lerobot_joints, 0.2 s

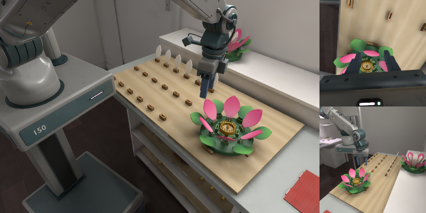R joints -6 54 53 97 -50 58 -110, 460 353 153, -2 -2 -100, -13 99 -2, 52. Torso joints 573. Base. Camera 689 -186 549, -48 61 -63, 79 61 -2
{"j1.pos": -6.2, "j2.pos": 53.8, "j3.pos": 53.1, "j4.pos": 96.9, "j5.pos": -49.7, "j6.pos": 57.8, "j7.pos": -109.6, "grip.pos": 48, "t1.pos": 573.4, "forward.pos": 0.0, "left.pos": 0.0, "turn_left.pos": 0.0}

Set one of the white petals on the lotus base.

{"j1.pos": -12.0, "j2.pos": 52.7, "j3.pos": 50.3, "j4.pos": 95.8, "j5.pos": -47.8, "j6.pos": 56.1, "j7.pos": -90.5, "grip.pos": 46, "t1.pos": 571.3, "forward.pos": 0.2, "left.pos": 0.1, "turn_left.pos": 0.0}
